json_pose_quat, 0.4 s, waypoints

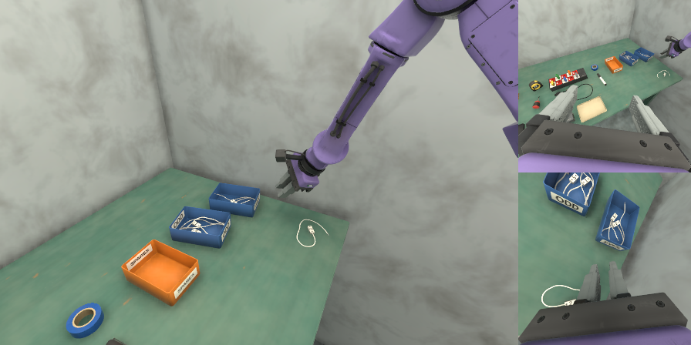R 337 -644 122, 39 -41 -82, 5 -88 47, 20. L 488 5 402, 40 -75 -52, -91 -36 -19, 94. Camera 516 -58 540, -16 -85 -51, -98 18 0
{"right": {"position": [0.337, -0.644, 0.122], "rotation": [0.232, 0.952, 0.072, 0.189], "gripper": 0.020}, "left": {"position": [0.488, 0.005, 0.402], "rotation": [0.204, 0.692, -0.530, 0.446], "gripper": 0.094}}

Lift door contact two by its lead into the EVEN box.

{"right": {"position": [0.307, -0.629, 0.119], "rotation": [0.214, 0.926, 0.297, 0.088]}}
